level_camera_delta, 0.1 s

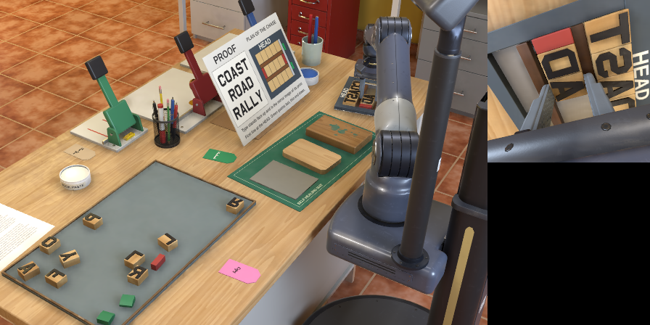R 427 1156 2062, 1 100 1, -94 0 34, 41. Base. Camera 1189, 0 57 82, 100 0 0

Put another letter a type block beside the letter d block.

R499500500500500500510 B500500500
